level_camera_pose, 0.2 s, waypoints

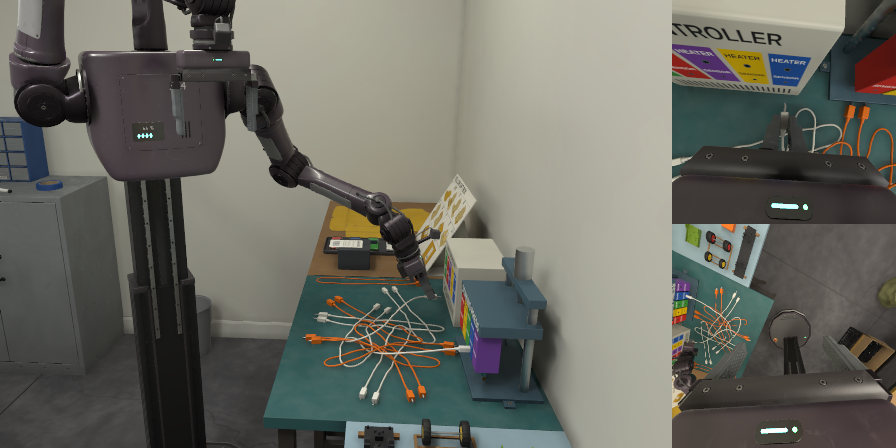R -199 114 935, 0 100 0, -89 0 -45, 110. L 260 620 1383, 49 87 -4, -7 0 -100, 11. Base. Camera 706, 0 29 96, 100 0 0
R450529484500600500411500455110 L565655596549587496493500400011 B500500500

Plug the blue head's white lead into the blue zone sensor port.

L567655596546589496493500400000
